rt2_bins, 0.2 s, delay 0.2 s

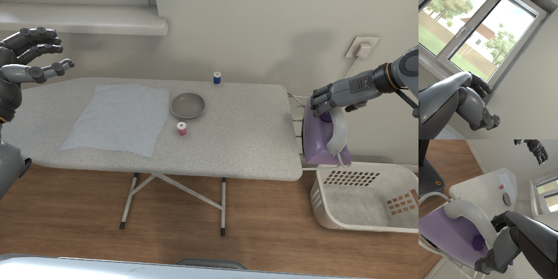R 550 -316 976, 37 -12 -92, -2 99 -14, 68, tips 17 4 123, 27 89 124, 6 88 124, -16 88 122. L 484 325 1175, 63 -78 -7, -75 -58 -31, 51, tips 17 -14 124, 27 -81 125, 6 -83 125, -16 -83 121. Camera 121 4 1432, 56 3 -83, 6 -100 0

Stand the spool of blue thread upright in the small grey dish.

0 128 128 128 128 128 128 60 128 128 128 128 128 128 128 128 128 128 128 128 128 128 128 128 128 128 110 128 128 128 128 128 128 128 128 128 128 128 128
